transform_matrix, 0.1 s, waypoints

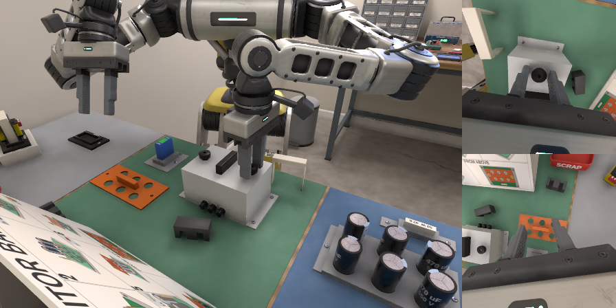R 434 -204 197, 46 3 -89, 1 -100 -2, 45. L 436 106 102, 0 0 -100, 92 -39 0, 33. Base. Camera 863 171 408, -82 -20 -54, -22 97 -2
right matrix: 0.889 0.012 0.457 0.434 0.001 -1.000 0.025 -0.204 0.457 -0.022 -0.889 0.197; gripper: 0.045
left matrix: 0.390 0.921 0.003 0.436 0.921 -0.390 0.000 0.106 0.001 0.003 -1.000 0.102; gripper: 0.033
base: 0.000 0.000 0.000

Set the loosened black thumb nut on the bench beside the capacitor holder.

right matrix: 0.887 0.011 0.462 0.433 -0.003 -1.000 0.030 -0.204 0.462 -0.028 -0.887 0.197
left matrix: 0.765 0.644 0.002 0.436 0.644 -0.765 -0.002 0.106 0.001 0.003 -1.000 0.102
